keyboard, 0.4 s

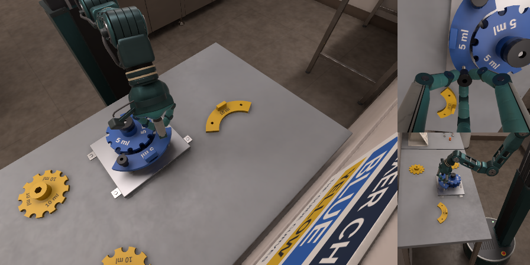R -115 459 303, 0 100 0, -35 0 94, 17, tips 0 -16 150, 16 9 151, -14 8 150. Base. Camera 575, -3 85 53, 100 3 0

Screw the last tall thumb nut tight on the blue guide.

> d1 f10 s2 z4
